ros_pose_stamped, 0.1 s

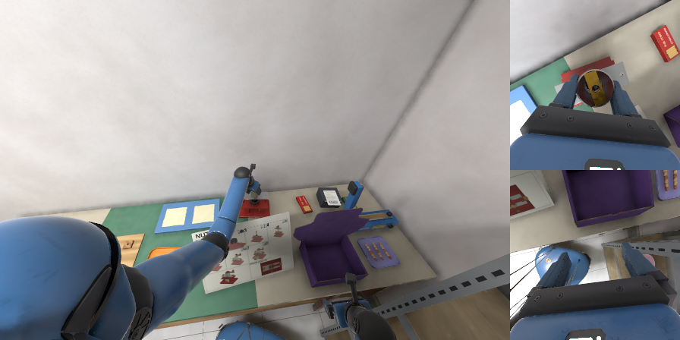R 318 -216 1039, 41 0 -91, 38 -91 17, 94. L 707 225 1037, 43 -9 -90, -21 -98 0, 58. Base. Camera 110 26 1764, 70 23 -67, 31 -95 0
right_pose: {position: {x: 0.3183, y: -0.2155, z: 1.0387}, orientation: {x: 0.955, y: 0.209, z: 0.204, w: 0.047}}
right_gripper: {position: 0.0940}
left_pose: {position: {x: 0.7066, y: 0.2254, z: 1.0371}, orientation: {x: 0.968, y: -0.104, z: 0.225, w: 0.025}}
left_gripper: {position: 0.0584}
base: {forward: 0.0000, left: 0.0000, turn_left: 0.000}

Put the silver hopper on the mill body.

right_pose: {position: {x: 0.3184, y: -0.2157, z: 1.0386}, orientation: {x: 0.955, y: 0.209, z: 0.204, w: 0.047}}
left_pose: {position: {x: 0.7061, y: 0.2242, z: 1.0328}, orientation: {x: 0.968, y: -0.104, z: 0.225, w: 0.025}}
left_gripper: {position: 0.0486}
base: {forward: 0.0000, left: 0.0001, turn_left: 0.000}
